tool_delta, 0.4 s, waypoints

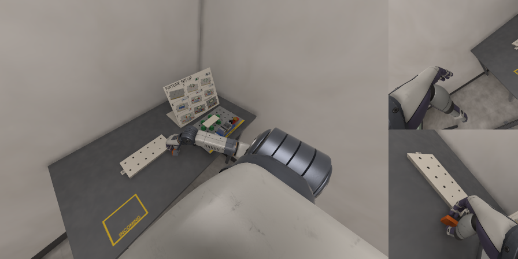R -122 683 408, -1 100 0, -89 -1 45, 26, tips 15 26 125, 23 68 126, 6 67 126, -10 40 66, -21 39 60. L -561 236 -238, 0 100 0, 71 0 -71, 96, tips 15 12 123, 21 -106 124, 4 -106 125, -13 -107 122, -28 -104 102. Base. Head -45 50. Camera 720, 0 77 64, 100 0 0

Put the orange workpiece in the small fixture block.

R500500500500500500483t500508500i500490500m500490500r500500500l500500500 L500500500 E501500
